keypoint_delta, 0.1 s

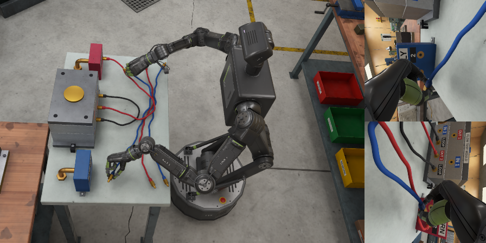R -64 1547 1312, -58 72 39, -55 1 -84, 5, tips 15 33 124, 16 60 125, 7 46 62, -10 43 55, -22 42 50. L -92 1548 707, -25 71 -66, 93 -1 -36, 5, tips 16 -33 123, 16 -60 124, 7 -45 62, -11 -43 55, -22 -42 50. Base. Camera 1620, 12 83 55, 99 -14 0

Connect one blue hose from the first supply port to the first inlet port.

R492485480487499485495499492t502520493i503482494m500500500r500499501l501500500 L510497492470500510481500513t501486495i502515494m500500500r500500500l500500500 B500500500
